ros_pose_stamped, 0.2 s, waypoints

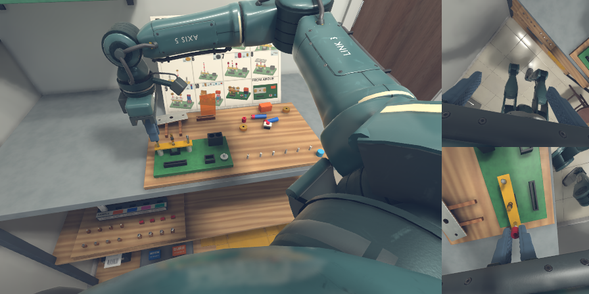R 483 -167 104, 0 -1 -100, -86 51 0, 13. L 376 179 340, 0 0 -100, 0 -100 0, 110. Base. Head -40 46. Camera 91 -52 441, 53 -45 -72, -65 -76 0
right_pose: {position: {x: 0.4834, y: -0.1672, z: 0.1037}, orientation: {x: 0.497, y: -0.868, z: 0.003, w: 0.003}}
right_gripper: {position: 0.0131}
left_pose: {position: {x: 0.3758, y: 0.1790, z: 0.3398}, orientation: {x: 1.000, y: 0.000, z: 0.000, w: 0.001}}
left_gripper: {position: 0.1100}
base: {forward: 0.0000, left: 0.0000, turn_left: 0.000}
head: {pan: -0.702, tilt: 0.800}

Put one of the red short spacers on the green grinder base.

right_pose: {position: {x: 0.4826, y: -0.1666, z: 0.0957}, orientation: {x: 0.497, y: -0.868, z: 0.003, w: 0.003}}
right_gripper: {position: 0.0097}
